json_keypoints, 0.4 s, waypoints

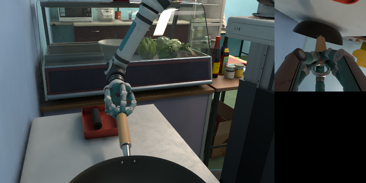R 664 -59 123, 35 90 -27, -68 44 58, 17, tips 0 -15 147, 15 -5 147, 10 14 147, -11 14 147, -15 -5 147. Base. Camera 964 551 480, -47 -79 -38, -86 50 2
{"arm": {"points": [621.4, -166.4, 155.2, 676.2, -67.0, 112.0, 650.9, -50.6, 133.7], "thumb": [0.0, -14.8, 146.5], "index": [15.1, -5.1, 147.4], "middle": [10.0, 14.5, 147.3], "ring": [-10.6, 13.8, 147.4], "little": [-14.8, -5.1, 147.0]}, "base": [0.0, 0.0, 0.000]}

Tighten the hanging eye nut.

{"arm": {"points": [621.4, -166.7, 156.7, 685.2, -66.6, 127.2, 641.6, -51.6, 120.6], "thumb": [0.0, -20.1, 146.6], "index": [20.3, -7.1, 146.3], "middle": [13.0, 17.9, 146.3], "ring": [-12.4, 16.8, 146.2], "little": [-19.6, -6.3, 146.9]}}
